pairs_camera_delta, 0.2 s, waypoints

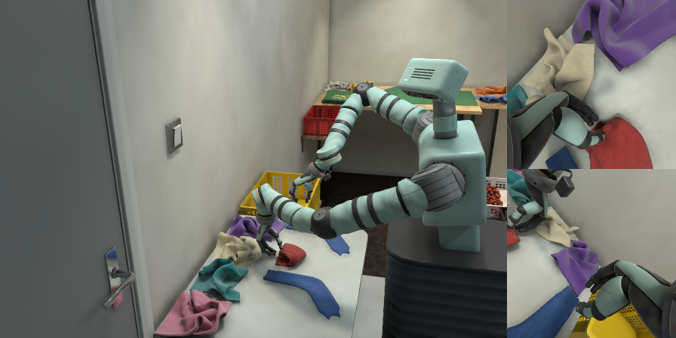R 178 115 1809, 3 93 36, -98 -5 21, 27, tips 13 20 104, 18 59 105, 3 59 105. L 80 273 1658, 63 76 16, 74 -54 -39, 18, tips 13 -24 104, 18 -54 105, 4 -55 105. Base. Camera 997, -3 -93 -36

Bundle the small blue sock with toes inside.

R: position x=+0 y=+0 z=-1 grip=-1 thumb thumb_x=+0 thumb_y=+1 thumb_z=+1 index index_x=+0 index_y=+0 index_z=+0 middle middle_x=+0 middle_y=+1 middle_z=+0 | L: position x=-10 y=-12 z=-2 rotation rx=+0.0 ry=-0.1 rz=+0.6 grip=-1 thumb thumb_x=+0 thumb_y=+0 thumb_z=+0 index index_x=+0 index_y=+0 index_z=+0 middle middle_x=+0 middle_y=+0 middle_z=+0 | base forward=+0 left=+0 turn_left=+0.0
